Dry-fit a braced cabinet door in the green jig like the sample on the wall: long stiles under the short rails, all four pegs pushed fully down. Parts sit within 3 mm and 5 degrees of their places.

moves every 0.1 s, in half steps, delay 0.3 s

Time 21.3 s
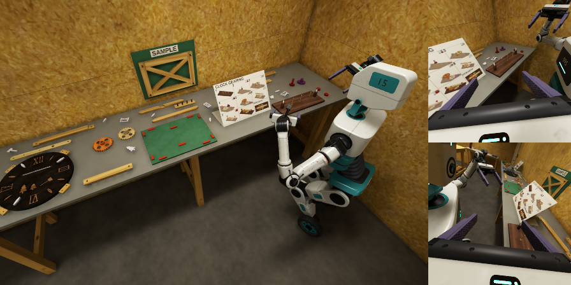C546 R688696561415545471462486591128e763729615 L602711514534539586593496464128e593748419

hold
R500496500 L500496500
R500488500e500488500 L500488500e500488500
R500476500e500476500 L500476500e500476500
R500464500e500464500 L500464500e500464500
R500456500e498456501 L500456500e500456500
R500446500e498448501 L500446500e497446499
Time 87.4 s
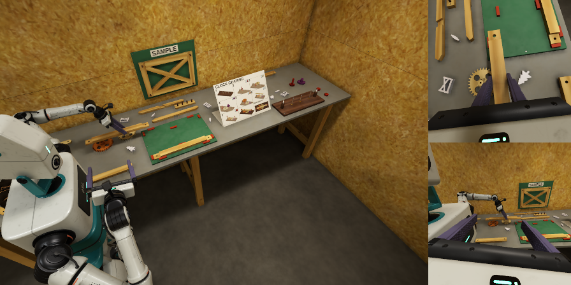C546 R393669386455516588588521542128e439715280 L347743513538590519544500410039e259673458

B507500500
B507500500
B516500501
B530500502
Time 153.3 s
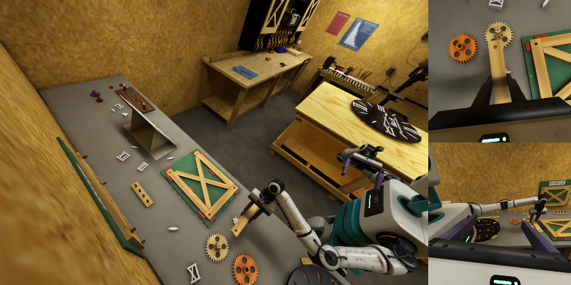C548 R716634338436516425428521566128e797679421 L585707307476593472426501567039e643658264

hold
B501500500
B507500501
B518500503
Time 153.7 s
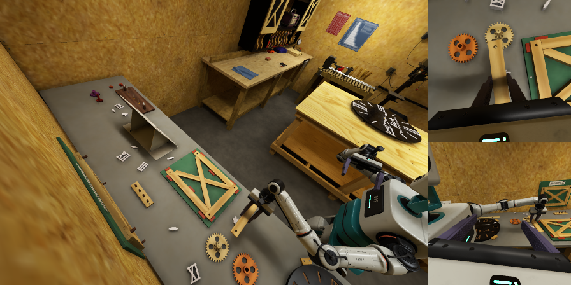C548 R716634338436516425428521566128e797679421 L585707307475593472426500567039e643658264

B531500506
L496504502 B542500508
B551501509
B558501510
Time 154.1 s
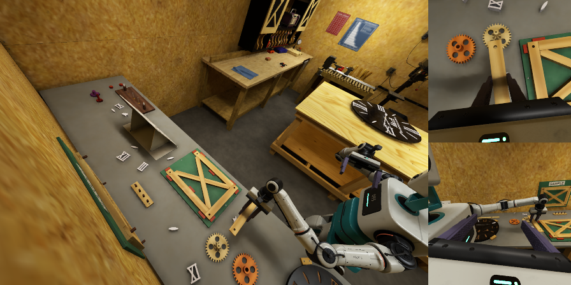C548 R712633341437516424427521565128e794679424 L582706309475593472426500567039e641658266

B562501511
B562500511
B560500511
B555500510
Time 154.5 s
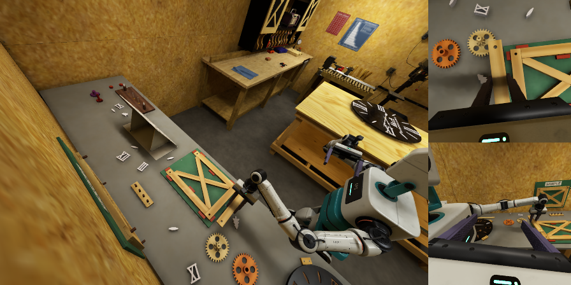C548 R693634355439516423426521563128e774679439 L563707319476593471424500565039e625658277

B547501509
B537501507
B526500505
B514500502
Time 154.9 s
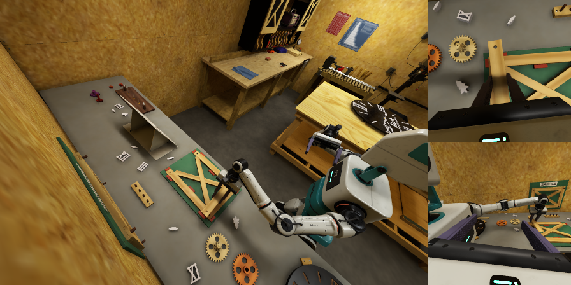C548 R672634370442516420423521561128e749679457 L543707330477593470422501562039e606658290

B507500500
B511500498
B524500495
B538500492
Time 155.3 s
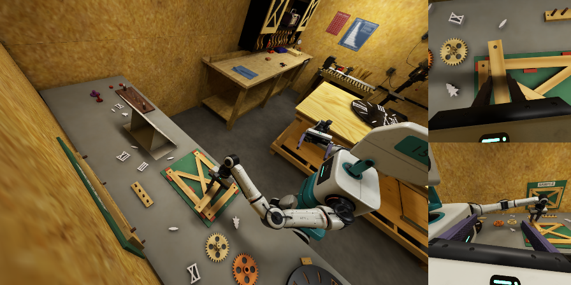C548 R663634375443516420423522560128e737679465 L535707333478593470421501561039e597658296

B549499490
B556499489
B561499488
B563500488
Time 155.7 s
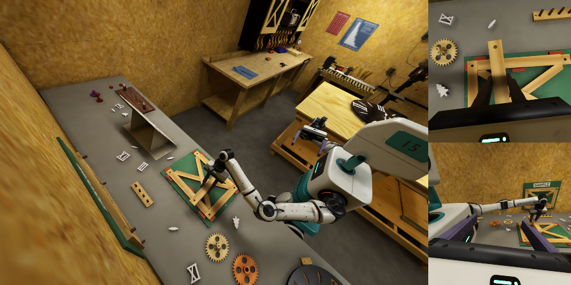C548 R655634383441516421424521561128e732679470 L526707344477593471422500563039e589658303

B561500488
B557499488
B550499489
B540500492
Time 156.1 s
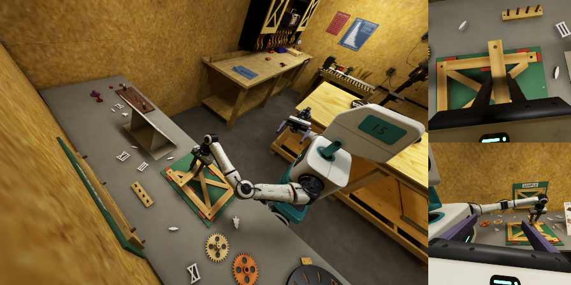C548 R635634403438516423426521564128e716679486 L505707368476593471424501565039e567658325

B529500494
B517500497
hold
hold
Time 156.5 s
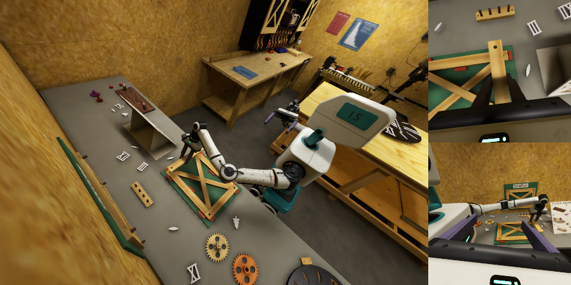C548 R621634419436516425428522566128e703679500 L490707388475593472426501568039e549658344

hold
hold
hold
hold
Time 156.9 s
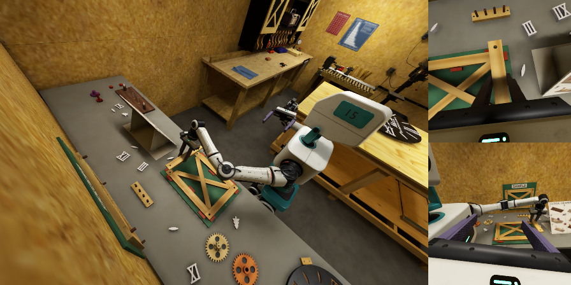C548 R620634420436516425428521566128e701679503 L489707390475593472427500568039e546658347

hold
L498522504
L496544506
L496554506
L498550502
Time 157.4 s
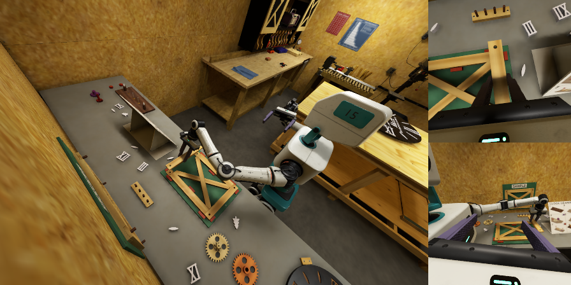C548 R620634420436516425428521566128e701679503 L489707390475593472427500568039e546658347

L500532500
hold
hold
hold
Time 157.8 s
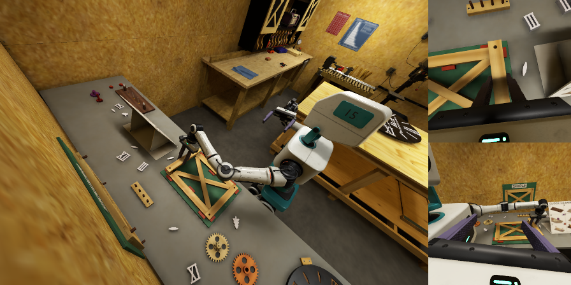C548 R620634420436516425428521566128e701679503 L488717391475593472427501568039e547662348

L500508500
L500518500
L500520500
L500518500
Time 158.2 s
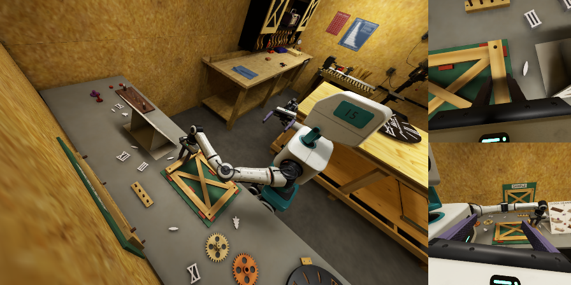C548 R620634420436516425428521566128e701679503 L488719391475593472427500568039e547663348

L500518500
L500516500
L502512498
L504506498
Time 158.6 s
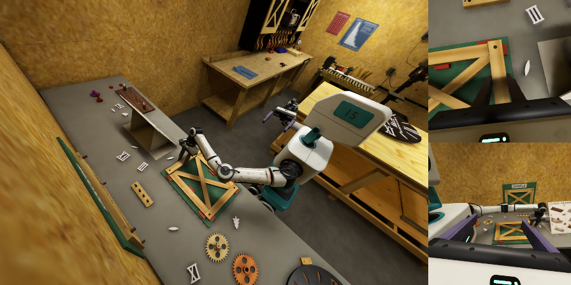C548 R620634420436516425428521566128e701679503 L488723391475593472427501568039e547664348

hold
hold
L500500498
hold
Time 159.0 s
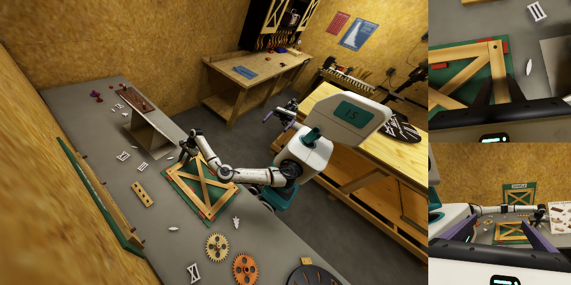C548 R620634420436516425428521566128e701679503 L488726390475593472427500568039e547666347

hold
hold
hold
L502500498
hold
hold
L500500498500500500515
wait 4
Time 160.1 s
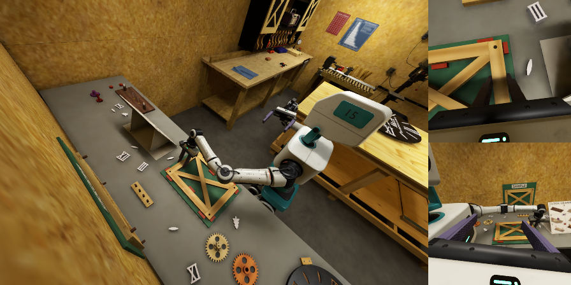C548 R620634420436516425428521566128e701679503 L488726390475593473427500568039e547666347

hold
hold
L500500502
hold
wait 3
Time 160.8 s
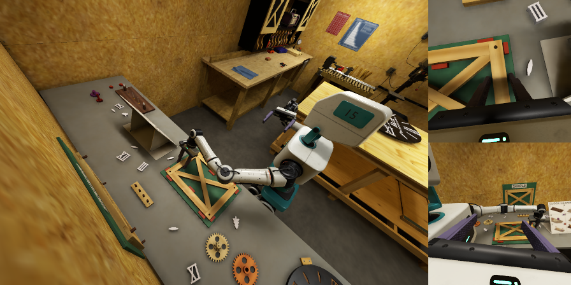C548 R620634420436516425428521566128e701679503 L488726390475593472427500568054e548666347

L500466500
L500432498500500500497
L492418484500506500500
L479424464498512502500
L465452439498518502500
L454482419498524502493
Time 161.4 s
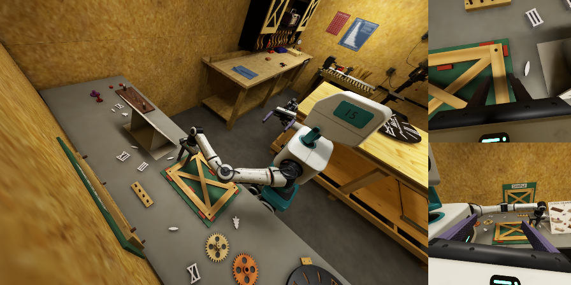C548 R620634420436516425428521566128e701679503 L488718390475593473427500568054e547663346

L448498411498528502500
L448502411498528504496
L448504411500528504500
L448504411500528504496
